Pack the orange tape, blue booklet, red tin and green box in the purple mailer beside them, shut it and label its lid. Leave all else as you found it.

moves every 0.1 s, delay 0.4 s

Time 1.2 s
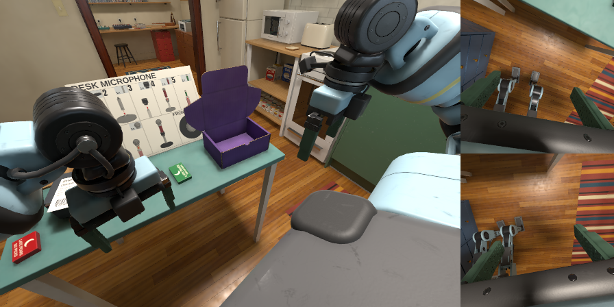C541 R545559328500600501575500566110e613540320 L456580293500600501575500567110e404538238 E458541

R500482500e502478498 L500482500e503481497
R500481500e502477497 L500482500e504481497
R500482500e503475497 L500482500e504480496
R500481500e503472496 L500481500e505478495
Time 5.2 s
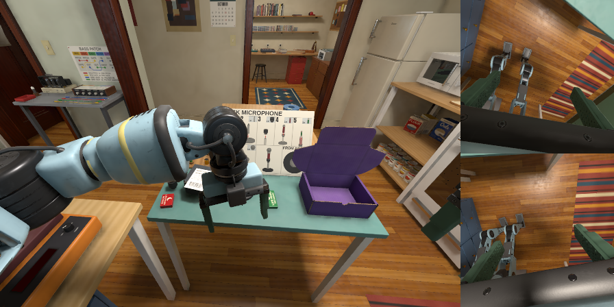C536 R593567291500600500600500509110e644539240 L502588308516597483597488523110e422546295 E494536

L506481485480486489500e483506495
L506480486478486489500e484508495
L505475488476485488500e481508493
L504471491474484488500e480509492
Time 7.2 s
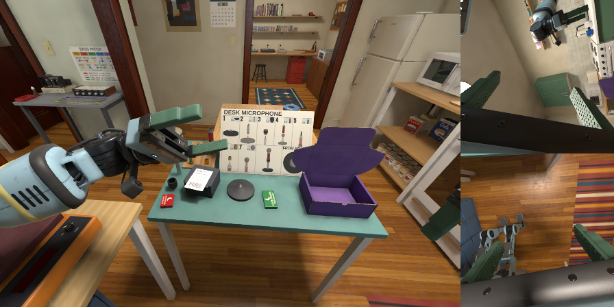C536 R593567292500600500600500509110e644539240 L490534320595469497529584547110e380561273 E494536

L468525535458487496500
L475528529463487500500
L478529523466487502500
L477533517467487502500
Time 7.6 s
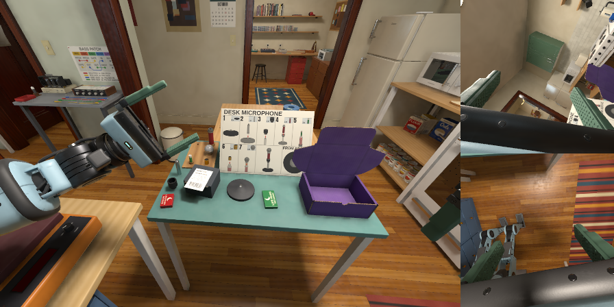C536 R593567291500600500600500509110e644539240 L472536338586465537541591492110e371562263 E494536

L474533511468486502500
L472535505468486502500
L472534499469486502500
L471533494470485502500
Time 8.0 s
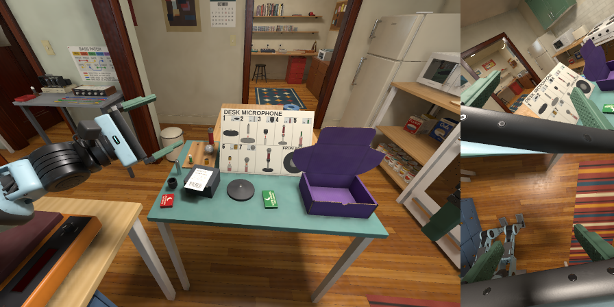C536 R593567291500600500600500509110e644539240 L460548350574493566549573453110e367557258 E494536

L471532488471485502500
L471531483472485503500e495488492
L471529479473485503500e495487492
L472526476475486503500e496490492
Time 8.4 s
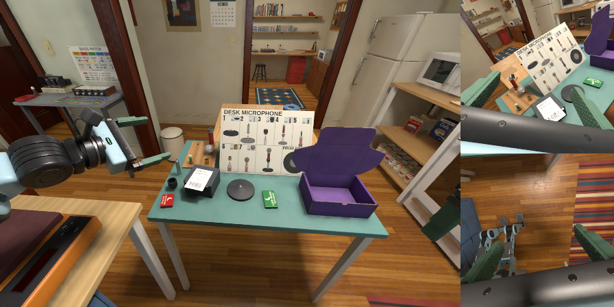C536 R593567291500600500600500509110e644539240 L448562352559529575560547435110e364551255 E494536

L473523473476486503500e496492492
L475520471477487503500e497492493
L476519469478487504500e496493492
L477514469479488504500
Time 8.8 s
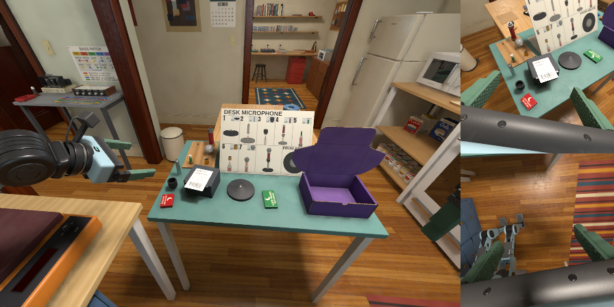C536 R593567291500600500600500509110e644539240 L435575345541561568574522436110e362547251 E494536

L479512468480489504500
L481509469482489504500
L482507470484490504500
L484505472485491504500e498495495
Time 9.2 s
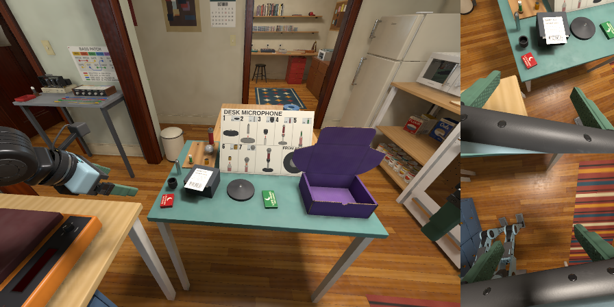C536 R593567291500600500600500509110e644539240 L424584332525582551585506448110e360544247 E494536

L485503473486492504500e499493496
L487502475488493504500
L489501477489494504500
L490501480490495504500
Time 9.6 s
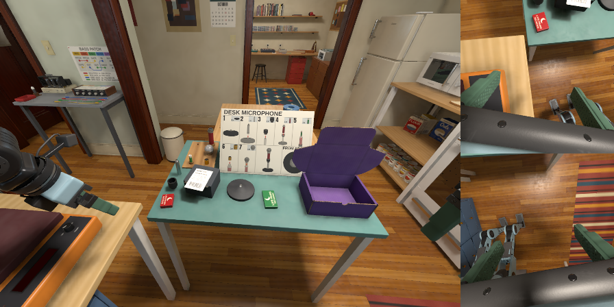C536 R593567291500600500600500509110e644539240 L416588319514594530592499462110e359543244 E494536

L491500483492495503500
L493499485493496502500
L494499488494497502500
L495499491496498502500
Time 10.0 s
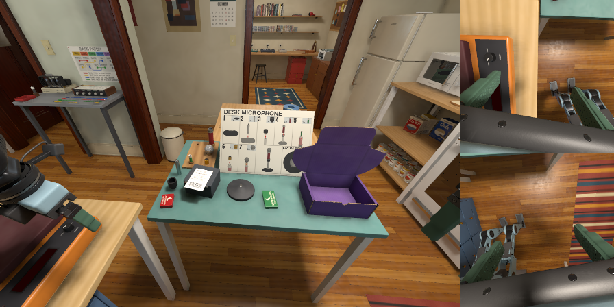C536 R593567291500600500600500509110e644539240 L410589307506599513596498472110e358541242 E494536

L497500494497498501500
L499500497
hold
hold
